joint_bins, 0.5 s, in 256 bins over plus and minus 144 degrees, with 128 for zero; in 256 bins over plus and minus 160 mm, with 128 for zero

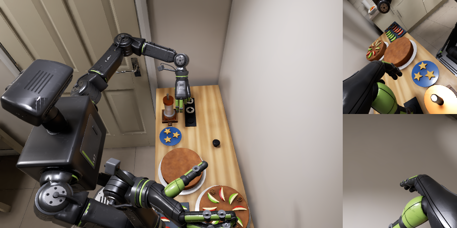R joints 58 14 -2 134 -11 -89 94, 486 -275 572, 94 30 17, 27 -94 21, 96, tips 15 -12 123, 21 106 124, 4 106 125, -13 107 122, -28 104 102. L joints 111 65 -118 91 135 -71 -78, 442 300 174, 0 1 -100, 5 100 1, 73, tips 15 -3 124, 23 -91 125, 6 -91 125, -10 -40 66, -21 -39 59. Torso joints 466. Base. Camera 416 -413 992, -2 62 -78, 100 -3 -5

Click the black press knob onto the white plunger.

128 128 128 128 128 128 128 255 128 128 128 128 128 128 128 128 128 128 128 128 128 128 128 132 130 121 140 105 153 177 192 128 128 128 128 128 128 128 128 128 128 128 128 128 128 128 128 128 128 128
